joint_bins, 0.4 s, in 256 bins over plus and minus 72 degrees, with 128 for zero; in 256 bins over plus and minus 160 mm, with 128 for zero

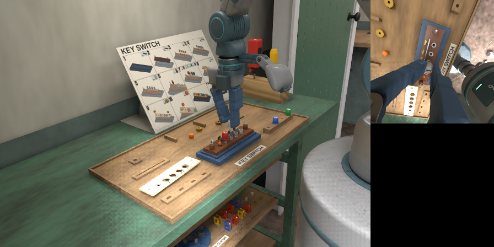R joints -9 27 126 -1 29 -102, 441 62 93, -4 -2 -100, -92 -39 5, 15. Torso joints 219. Camera -243 485 442, 85 -35 -40, -41 -91 -6

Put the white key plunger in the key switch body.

128 131 128 128 125 128 25 128
